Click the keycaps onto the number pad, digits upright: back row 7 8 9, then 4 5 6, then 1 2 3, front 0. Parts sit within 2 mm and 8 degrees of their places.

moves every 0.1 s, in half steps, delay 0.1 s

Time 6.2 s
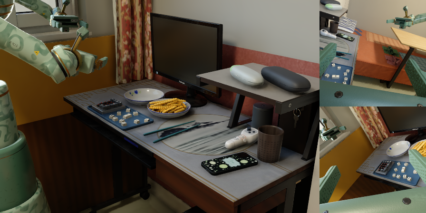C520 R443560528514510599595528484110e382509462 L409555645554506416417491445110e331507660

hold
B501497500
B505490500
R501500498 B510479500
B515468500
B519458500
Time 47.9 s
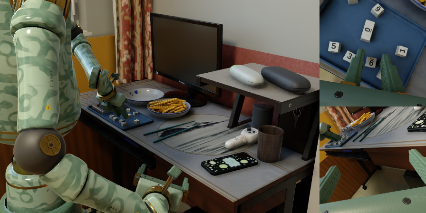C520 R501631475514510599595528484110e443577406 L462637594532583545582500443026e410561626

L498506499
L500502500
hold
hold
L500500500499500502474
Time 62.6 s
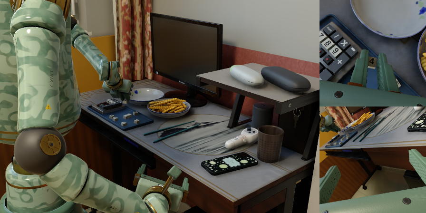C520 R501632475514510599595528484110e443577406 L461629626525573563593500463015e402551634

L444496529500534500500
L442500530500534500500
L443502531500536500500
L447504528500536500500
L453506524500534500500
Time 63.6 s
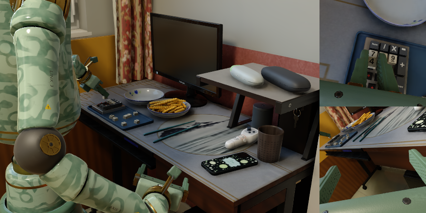C520 R501631475514510599595528484110e443577406 L440629638554573541560500420015e373531640

hold
L501510498
L502518496498498499500
R500500500 L502518496
L501514498500498500500
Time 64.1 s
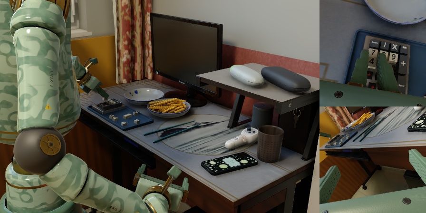C520 R501632475514510599595528484110e443577406 L440631638555573541560500420015e374532639

L500508500
L500504500500500500510
L500500500500500500507
hold
hold
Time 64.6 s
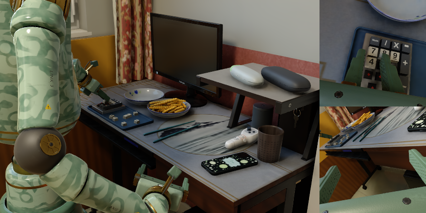C520 R501632475514510599595528484110e443577406 L440633638554573541561500421025e375534639

hold
L500496500
L500492500500500500478
hold
hold
hold
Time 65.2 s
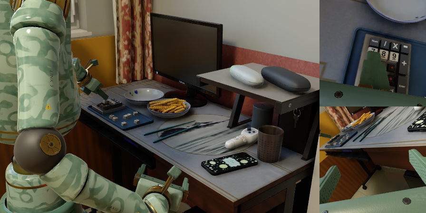C520 R501632475514510599595528484110e443577406 L440632638554573541561500421000e375533639

hold
L498506499
L498512499e513508500
L500520500
L500526500
L500532500
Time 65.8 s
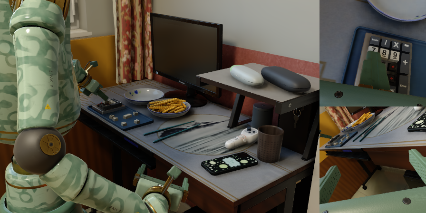C520 R501631475514509599595527484110e443577406 L440634637555572542561500421000e376534639

L502534501
hold
hold
L501512503494492504500
L502490501494484504526
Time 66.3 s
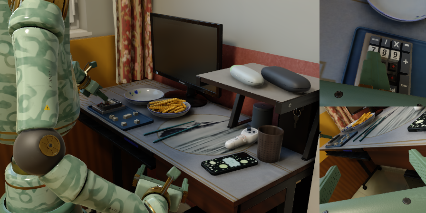C520 R501632475514509599595527484110e443577406 L440634637555571544561501421000e377535639

L503480499494474504500
L503476493497466501500
L502484486497462501500
L505492480499462502500
L506496478499462502500
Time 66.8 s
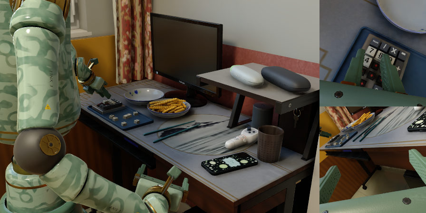C520 R501632475514510599595528484110e443577406 L440630636541574554580499440026e379536639

L507498477499460502500
L505500476497460501500e544532492
L505500476497462501500
L507500477500462500500
L505500476500462500500
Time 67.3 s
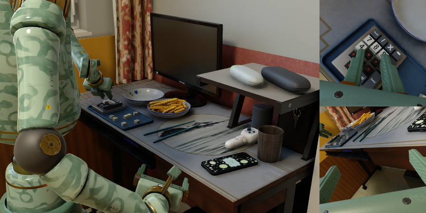C520 R501632475514510599595528484110e443577406 L442630630519575563596499471026e389545637

L506500474497462501500
L506500474497462501500
L506500474497462501500
L506500474500462500500
L506500474500462500500
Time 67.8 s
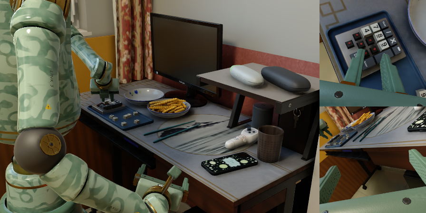C520 R501632475514510599595528484110e443577406 L443630623497576565600500505026e398553633

L506500474498462499500
L505500476498462499500
L506500474498462499500
L506500474498462499500
L507500475498462499500
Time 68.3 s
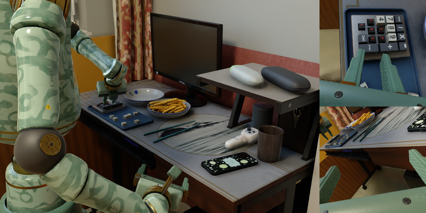C520 R501632475514510599595528484110e443577406 L445630616476577559592499539026e407559628

L506500474498460499500
L506500474498462499500
L507500472498462499500
L506504474498462499500
L505508476498462499500
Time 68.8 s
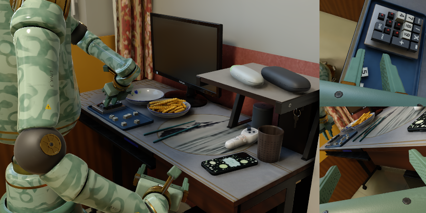C520 R501632475514510599595528484110e443577406 L447630610458578546573500568026e415559625

L503510479498464499500
L503510484499468497500
L502508490499474497500
L501506494
L501502498500496500500
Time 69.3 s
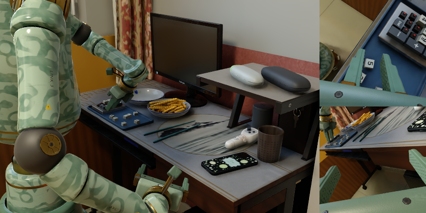C520 R501632475514510599595528484110e443577406 L448632605447579532551500586026e419560622

L500500500
hold
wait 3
L497498501
hold
hold
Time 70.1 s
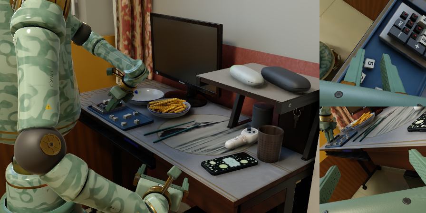C520 R501632475514510599595528484110e443577406 L447632606447579532551500586026e420560622

hold
L501516498
L501532498497502501500
L500534500
L500524500
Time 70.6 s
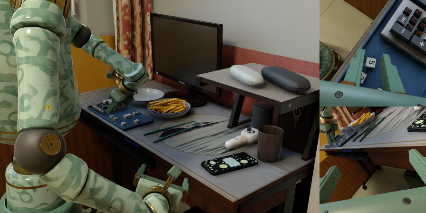C520 R501632475514510599595528484110e443577406 L448637605447579531552501586026e419562621

L500514500
L500506500
L500502500
hold
hold
L500498500500500500474
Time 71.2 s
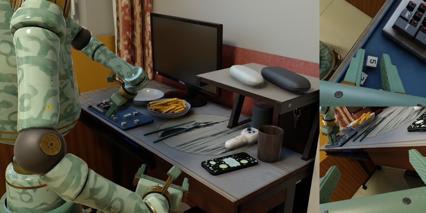C520 R501632475514510599595528484110e443577406 L448639605447579531552501586026e419564619

hold
hold
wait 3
L500482500500504500500
L498464504500510500500
L495454520500518500500
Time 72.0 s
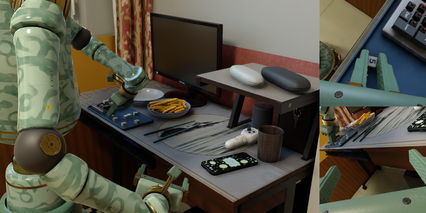C520 R501632475514510599595528484110e443577406 L448638605447579532553501585015e419563620

L489454541500522500500
L481464568500524500500
L473478589500526500500
L470494596502526501500
L473502589502526501500
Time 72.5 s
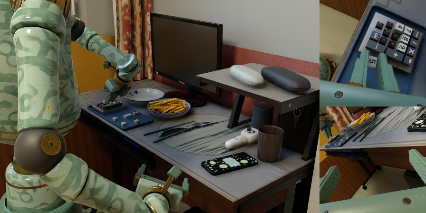C520 R501632475514510599595528484110e443577406 L444629618455579541568501573015e411556629

L482506567502522501500
L488506543500518500500
L495504520
hold
hold
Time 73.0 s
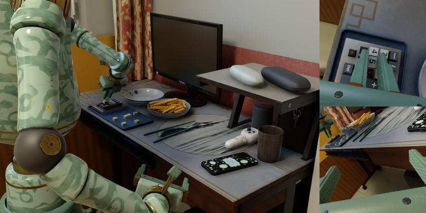C520 R501632475514510599595528484110e443577406 L440630634462579548580501560015e401553632

hold
hold
L499508502
L501516503501502498500
L501518503
L500514500
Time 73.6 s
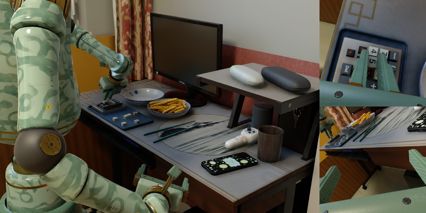C520 R501632475514510599595528484110e443577406 L440632634463579549580500560015e401554632

hold
L500504500500500500510
L500502500500500500507
hold
hold
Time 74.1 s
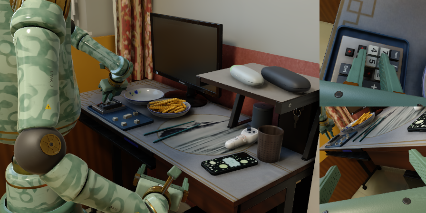C520 R501632475514510599595528484110e443577406 L440634634463579549580500560022e401555631

L500498500
L500494500
L499492502500500500478
L497494501
hold
L500498500
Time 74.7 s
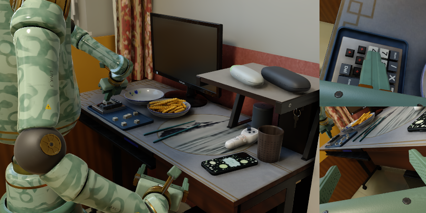C520 R501632475514510599595528484110e443577406 L440633634463579549580500560000e401555632

L500500500
L500506500
L500512500
L500518500
L498524499
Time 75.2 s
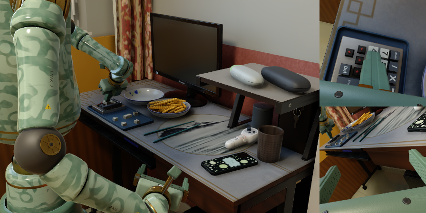C520 R501632475514510599595528484110e443577406 L440634634463579549580500560000e401555631

L498528499
L498530499
hold
hold
L498508499495492497500
